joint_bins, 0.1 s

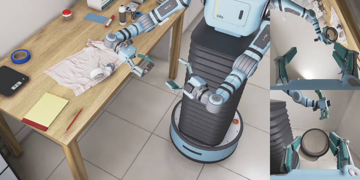R joints 25 41 64 113 -101 86, 412 -268 954, 12 96 -24, 99 -9 11, 85. L joints 56 -11 33 85 -101 -28, 446 -103 1033, -36 -93 2, 41 -18 -89, 108. Torso joints 331. Camera 1335 249 1946, -57 -36 -74, -51 86 -2

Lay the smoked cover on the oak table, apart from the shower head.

123 133 126 119 128 112 161 128 128 128 128 128 128 229 128
